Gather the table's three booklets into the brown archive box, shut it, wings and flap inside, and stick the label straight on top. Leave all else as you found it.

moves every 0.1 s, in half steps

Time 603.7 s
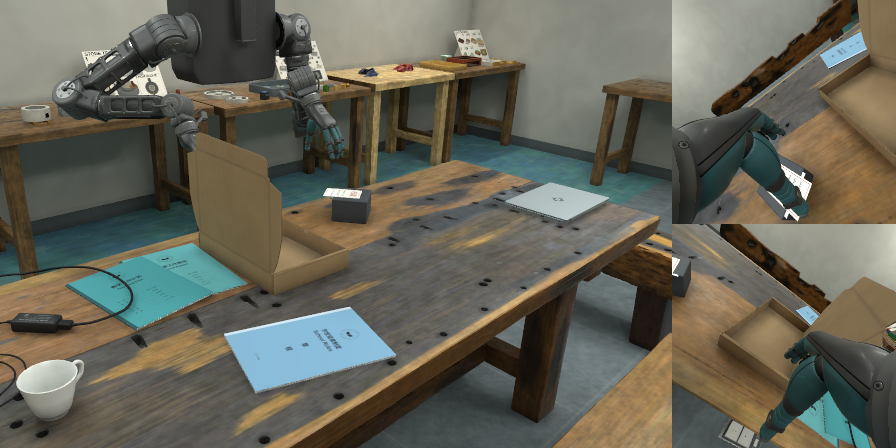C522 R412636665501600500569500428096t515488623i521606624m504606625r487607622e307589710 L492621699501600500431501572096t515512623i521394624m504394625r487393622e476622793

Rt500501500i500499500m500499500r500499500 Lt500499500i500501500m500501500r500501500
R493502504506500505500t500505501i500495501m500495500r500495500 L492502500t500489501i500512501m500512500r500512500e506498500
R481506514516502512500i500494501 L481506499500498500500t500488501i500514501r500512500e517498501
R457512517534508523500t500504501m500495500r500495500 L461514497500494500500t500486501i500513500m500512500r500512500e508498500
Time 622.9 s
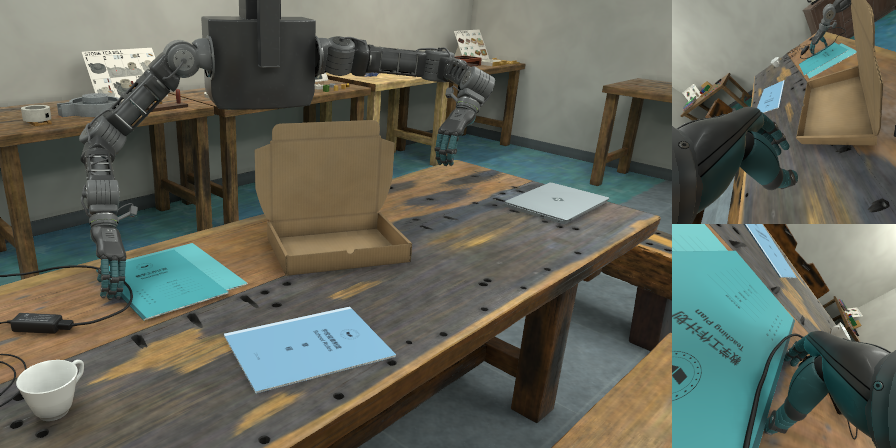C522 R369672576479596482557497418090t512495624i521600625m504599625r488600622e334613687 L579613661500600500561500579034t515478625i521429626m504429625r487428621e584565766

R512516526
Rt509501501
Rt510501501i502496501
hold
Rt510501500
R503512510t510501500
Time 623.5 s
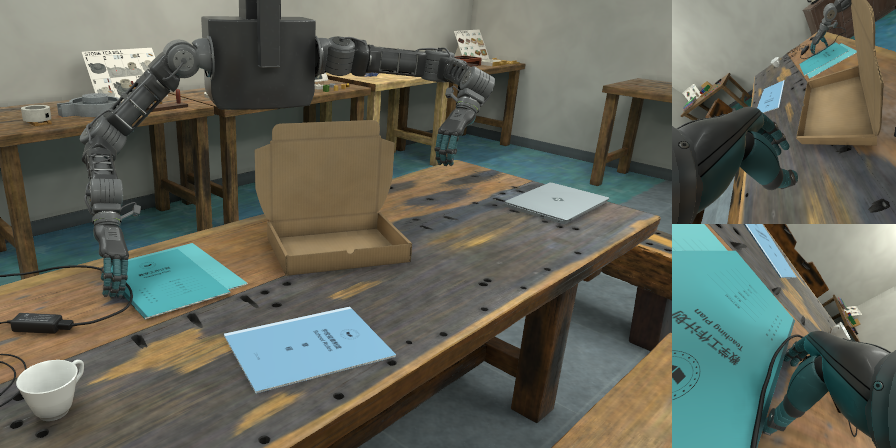C522 R370672577479596482557497418090t514494624i521599625m504599625r488600622e334613688 L579613660500600500561500579034t515478625i521429626m504429625r487428621e584565766

R501502504
R502482491503504497500
R504456478503510495500i501497501
R522434454503524489500t501501501i499501500
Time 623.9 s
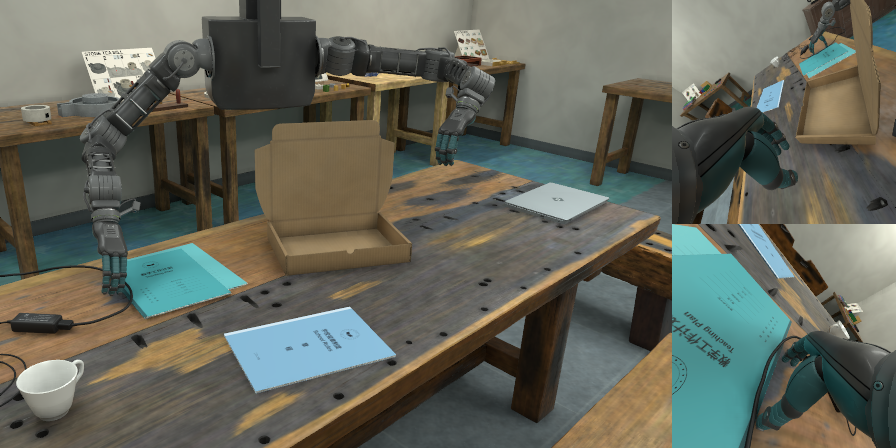C522 R370668575480597485554498416088t523495624i523596626m504599625r488600622e334612686 L580613661500600500561500579034t515478625i521429626m504429625r487428621e584565766

R546430438505540482500t495500500i498503499
R575446431506556473500t493499500
R597464433507566469500t494499500
R609482438507572467500
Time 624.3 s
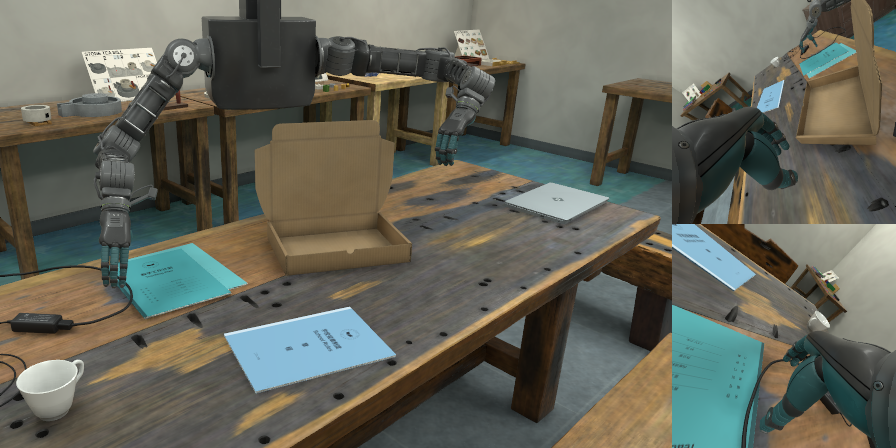C522 R384657563494600494520495402090t517494625i521599625m504599625r488600622e350617674 L580612661500600500561500579034t515478625i521429626m504429625r487428621e584565766

R614492442503574468500
R616506448498574467500
R616518454493572469500
R604540471490566474500
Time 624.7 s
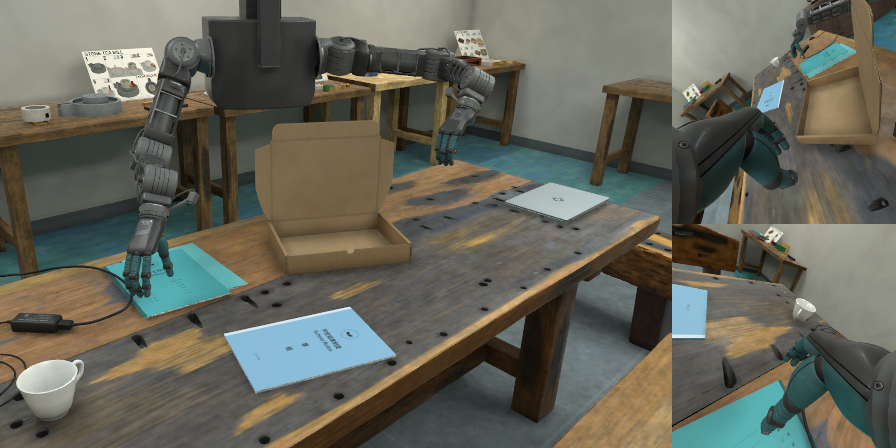C522 R408657551516598492468498405090t516494625i521599625m504599625r488600622e377620664 L580612661500600500561500579034t515478625i521429626m504429625r487428621e584565766

R589560483488558481500
R562564498488542489500e563500500
R539554505491526497500e527498498
R514532504496512499500e504498499
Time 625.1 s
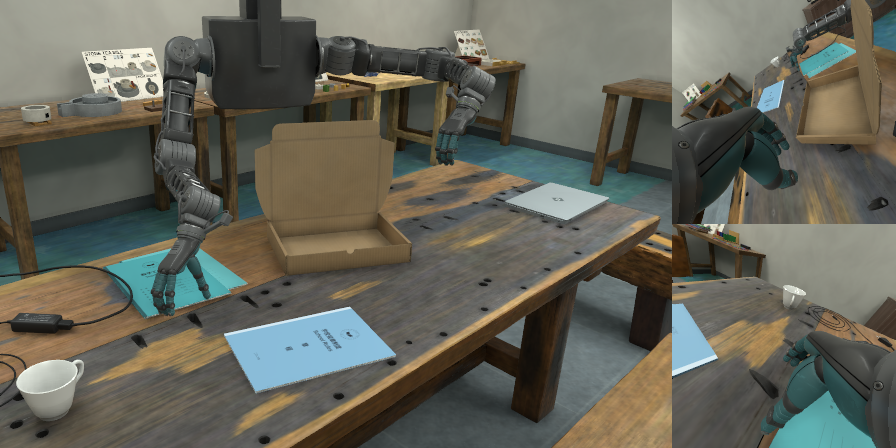C522 R423668549521596479440496420090t516494625i521599625m504599625r488600622e391620663 L580612661500600500561500579034t515478625i521429626m504429625r487428621e584565766

hold
hold
R500502500
hold
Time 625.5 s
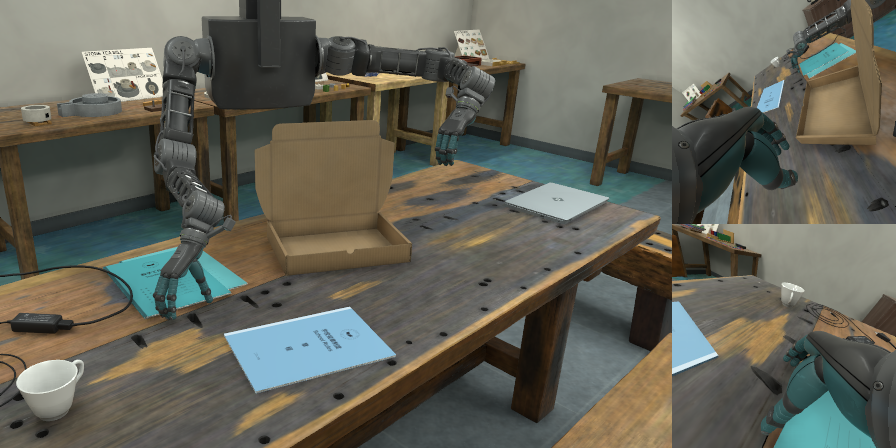C522 R423670549521595479438496421090t516494625i521599625m504599625r488600622e391620663 L580612661500600500561500579034t515478625i521429626m504429625r487428621e584565766

R498504501
R498506501498502501500
R496512499
R494514500498502501500
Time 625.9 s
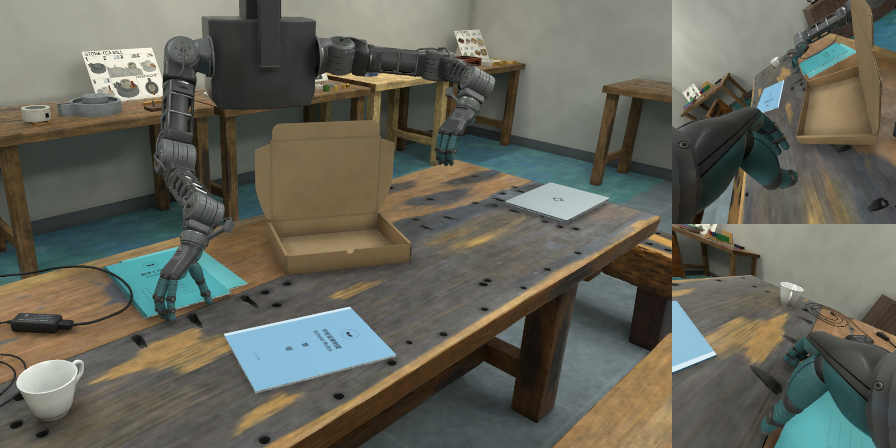C522 R423671549521595478438495422090t516494625i521599625m504599625r488600622e391620663 L580613661500600500561500579034t515478625i521429626m504429625r487428621e584565766

R494512500498502501500
R494510500498502501500t499499499
R496510501t499504501i500497501m500498500
Rt500510502i500495501m500497500
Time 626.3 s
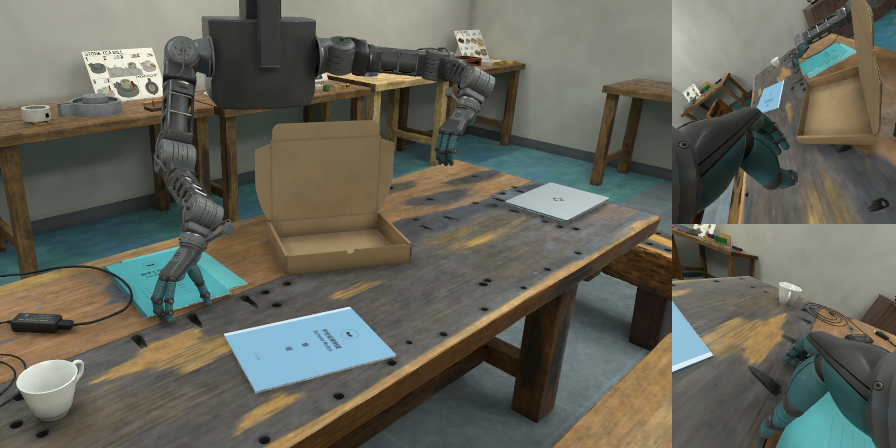C522 R422672549520595476437494423093t516491624i521598625m504599625r488599622e391620663 L580612661500600500561500579034t515478625i521429626m504429625r487428621e584565766

Rt499512502i500495501
Rt499510502
Rt499507501i500501500m500501500
R497508503t499505501i500502500
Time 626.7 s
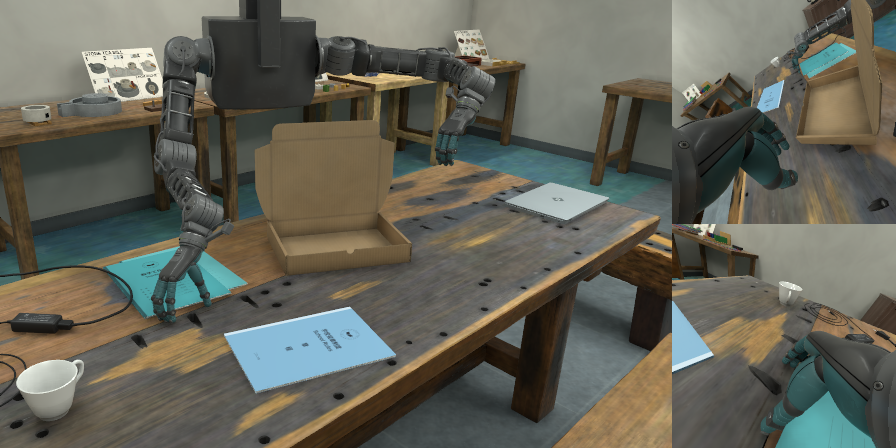C522 R422672549521595477437495423087t516494625i521595626m504597625r488600622e391620663 L580613661500600500561500579034t515478625i521429626m504429625r487428621e584565766

R495506506t499503501i500503500
R494502508m500501500
R491496511
R486494521500502500500t499505501i500498500m500499500
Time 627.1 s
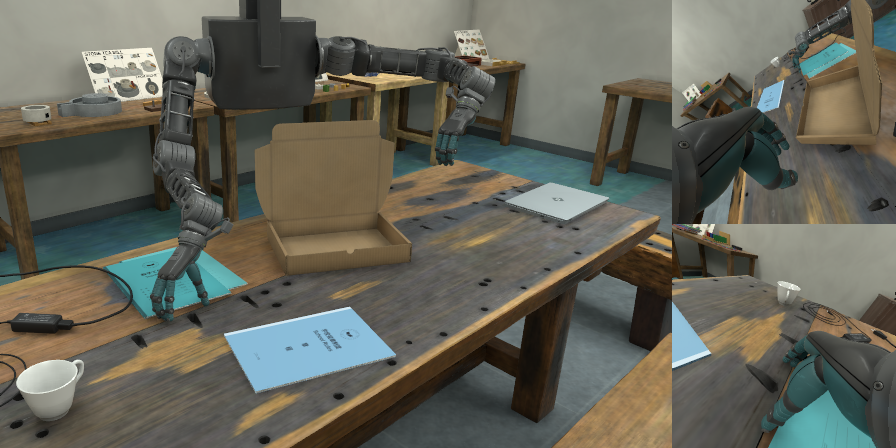C522 R421671551520595477437494423086t515497626i521597626m504598625r488600622e390621665 L580613661500600500561500579034t515478625i521429626m504429625r487428621e584565766

R480494531t499509501i500495500m500498500
R473496542500504500500t500512501i500494500m500497500
R479500534t500506500i500497500
R488502516t500499499i500502500m500501500
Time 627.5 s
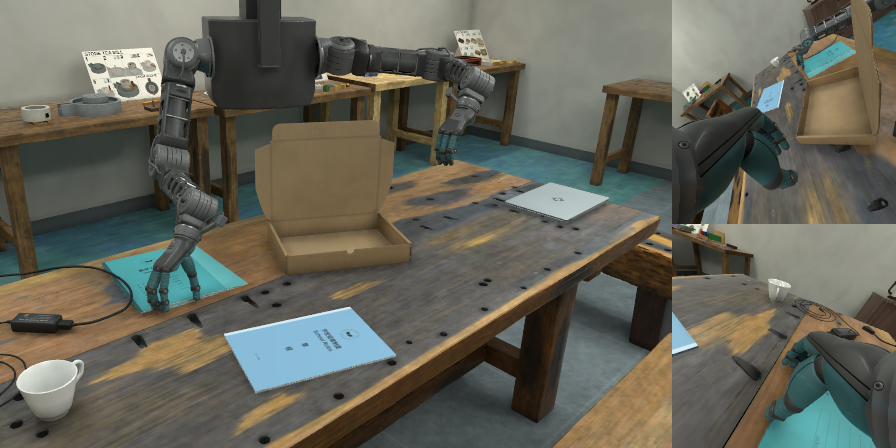C522 R417671557520595476435494424071t517508627i521591626m504595625r488600622e384626671 L579613661500600500561500579034t515478625i521429626m504429625r487428621e584565766

Rt499495499i500504500
R500500500500500500500t498486498i500507499m500504500
Rt498486498
Rt498486497
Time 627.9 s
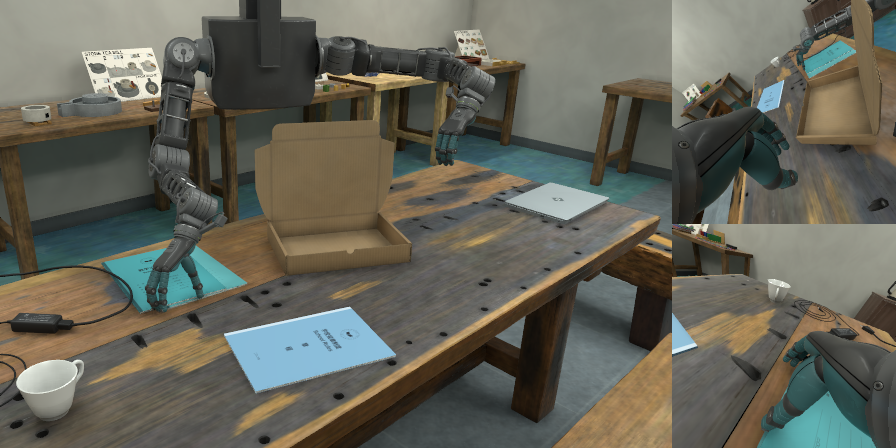C522 R416670557520595476435494424090t516494625i521598626m504599625r488600622e384626671 L580612661500600500561500579034t515478625i521429626m504429625r487428621e584565766

R500500500
hold
R499498502t499498499
R492498515500502500500t500504501
